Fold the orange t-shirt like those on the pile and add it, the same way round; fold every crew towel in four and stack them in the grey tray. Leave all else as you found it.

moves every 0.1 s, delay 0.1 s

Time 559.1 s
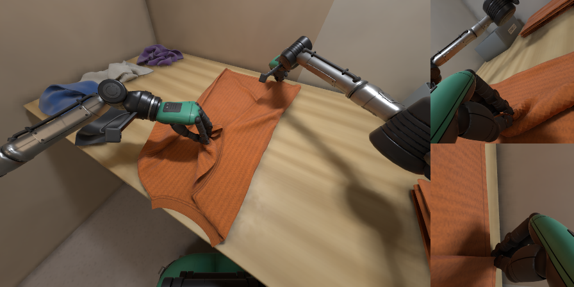C551 R571579403551581528466489593000t514545623i522552626m505545624r487547621l473549609e584542287 L494577312546589499411546502000t515460624i522448626m502451626r488453622l473451609e391557259 E500534

L510497493500500502500
L510498494500500502500
L510498494500500502500
L510498494500500502500
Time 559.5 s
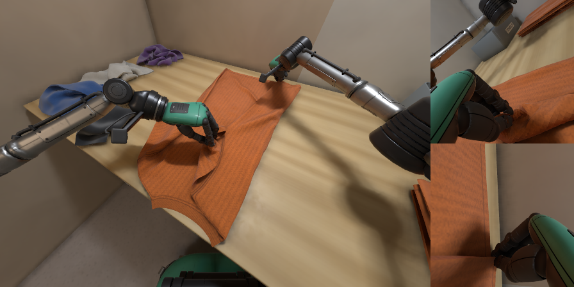C551 R571579403551581528466489593000t514545623i522552626m505545624r487547621l473549609e584542287 L498576310543590499410543502000t515460624i522448626m502451626r488453622l473451609e392557261 E500534

L511498493500500503500
L511499494500500503500
L511499494501500503500
L510499494501500502500e503495507
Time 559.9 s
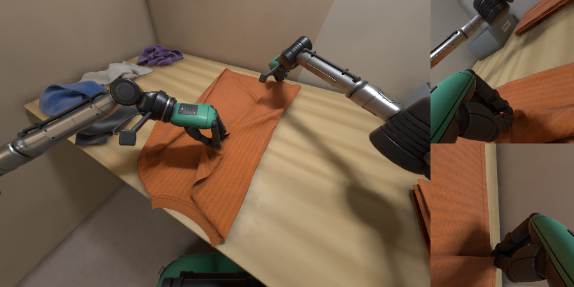C551 R571579403551581528466489593000t514545623i522552626m505545624r487547621l473549609e584542287 L502576308539592499408539502000t515460624i522448626m502451626r488453622l473451609e394556264 E500534

L510500494500500502500
L510500495500500503500
L509500495
L507499495500500502500
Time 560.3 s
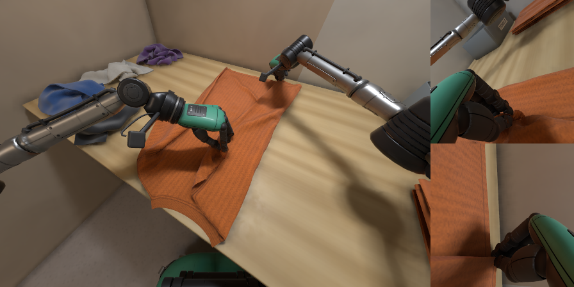C552 R571579403551581528466489593000t514545623i522552626m505545624r487547621l473549609e584542287 L506575305536593499407536502000t515460624i522448626m502451626r488453622l473451609e396554267 E500534

L505500496
hold
hold
hold
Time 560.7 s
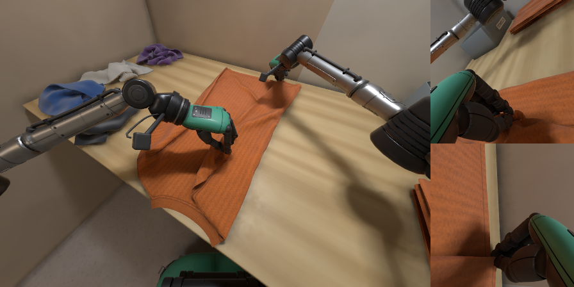C552 R571579403551581528466489593000t514545623i522552626m505545624r487547621l473549609e584542287 L508576304534594499406534503000t515460624i522448626m502451626r488453622l473451609e397554268 E500534

R500499499 L501498499500500501500
R501498499 L502495498
R503496498 L504491497500500502500
R505493497 L506488497500500503500
R506491496 L509485495500500504500
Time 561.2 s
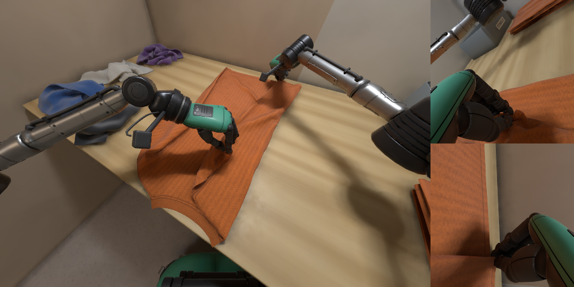C552 R571578402551581528466489593000t514545623i522552626m505545624r487547621l473549609e584542287 L508574304533594499406533502000t515460624i522448626m502451626r488453622l473451609e397553269 E500534

R508491495501499500500 L511482493500500505500
R510490495 L514480491500500505500
R512490494500499500500 L516480490501500506500
R512490493 L517482489501500506500
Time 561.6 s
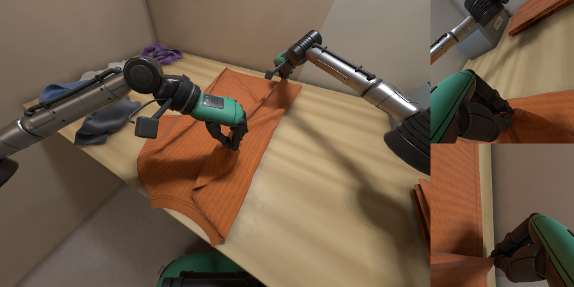C552 R575575401551581530465488593000t514545623i522552626m505545624r487547621l473549609e589541285 L512567301527596499404527503000t515460624i522448626m502451626r488453622l473451609e402549274 E500534

R512491492e513494493 L518483489500500506500
R514491492500499500500 L519484488500501506500
R515490492 L521485487500501506500
R515492491 L522487486500501506500
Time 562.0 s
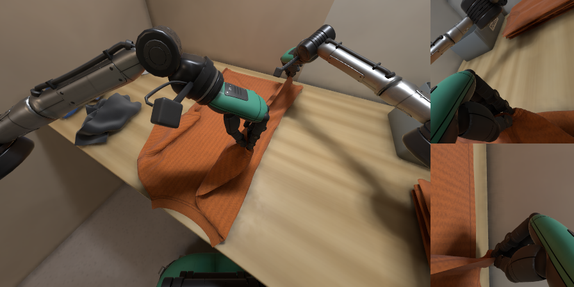C551 R580572398550581530464488592000t514545623i522552626m505545624r487547621l473549609e594540282 L519561297518598499402518503000t515460624i522448626m502451626r488453622l473451609e410543281 E500534

R516492491 L523489485500502506500
R516494491500499500500 L523492485501502506500e527482513
R515496491 L523495485501502506500
R514498491500499500500 L523497486501501505500
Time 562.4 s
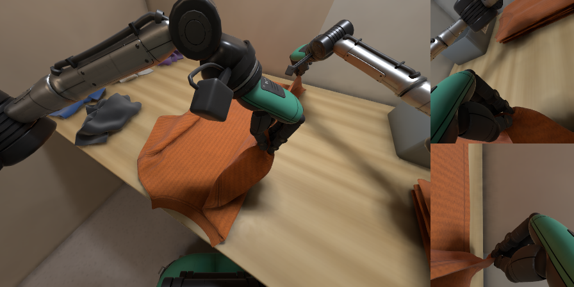C551 R586569394550581531463488592000t514545623i522552626m505545624r487547621l473549609e600539279 L528557291509600499401509506000t515460624i522448626m502451626r488453622l473451609e421537288 E500534

R512499492 L523500487500501505500
R511500493 L521502487500502505500
R510500495500499500500 L519503488501502504500
R508500495 L515503491501501503500
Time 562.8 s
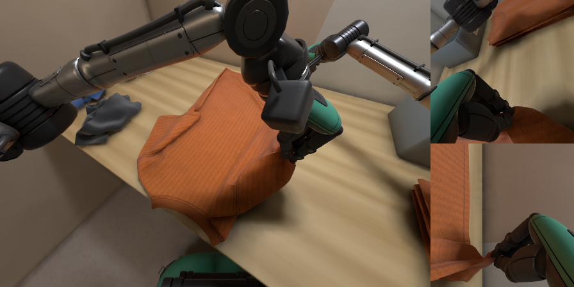C551 R591568391550581531462488592000t514545623i522552626m505545624r487547621l473549609e604539275 L537556286501600500400501508000t515460624i522448626m502451626r488453622l473451609e432532291 E500534

R506499496 L511504492500501503500
R504499497 L508503495
R502499499 L505502497500500501500
hold
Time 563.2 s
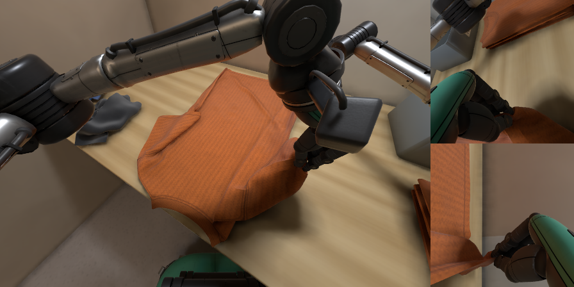C551 R594568390550581532461488591000t514545623i522552626m505545624r487547621l473549609e606539273 L542558283497600500401497510000t515460624i522448626m502451626r488453622l473451609e439531292 E500534

hold
L500499499
hold
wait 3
R502500498 L502500499
